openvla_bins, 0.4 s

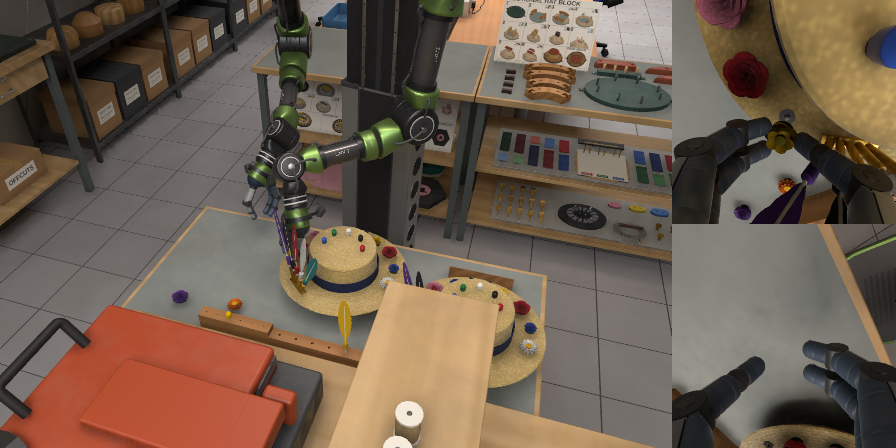R -218 -34 1637, -8 91 42, 70 -25 67, 33, tips 0 -26 146, 12 25 147, -12 24 146. L -115 74 1481, -15 76 64, 49 61 -62, 18, tips 0 16 145, 12 -19 146, -12 -18 146. Base. Camera 1086, -1 -78 -62

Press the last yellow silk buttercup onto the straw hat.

128 128 128 128 128 128 67 128 128 128 128 128 128 128 128 128 128 128 128 128 128 128 7 128 128 128 128 128 128 128 128 128 128 128 128
